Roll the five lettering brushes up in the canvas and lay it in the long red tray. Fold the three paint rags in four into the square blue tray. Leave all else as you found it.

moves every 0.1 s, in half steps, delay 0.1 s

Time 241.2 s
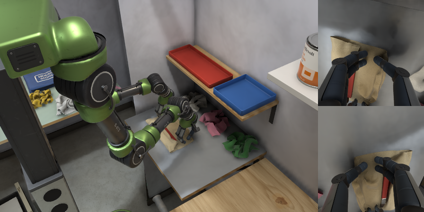C539 R512765511488599493417486446015t500484645i512516647m488516646e457696435 L487765556488599493579513560014t500515645i512484646m488484646e401698515

R514502504 L510502511t500505501
R514502504 L510502511t500505502
R512500504t500498501 L510502511t500505502
R510500505t500497501 L507502508t500505502
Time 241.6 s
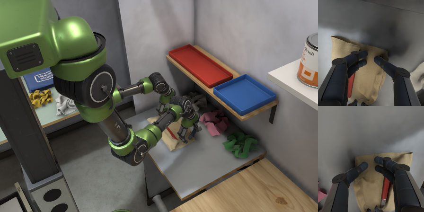C539 R515765512488599493417486446014t500485645i512516647m488516646e458695436 L489765558488599493579513560015t500516645i512484646m488484646e403698516

L504502505t500505502
hold
Rt500496501 Lt500506502
R499502498
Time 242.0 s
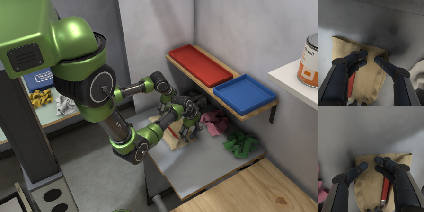C539 R516765513488599493417486446015t500484645i512516647m488516646e459695437 L489765559489599494579513560015t500516645i512484646m488484646e404698516

Rt500496502
hold
R499502498501502497500 L497504499500498500500
R497502499502504495500 L497504499501496497500
R497504499504506492500 L497504497504494492500
R495504498505506490500t500496501 L497504497505492490500
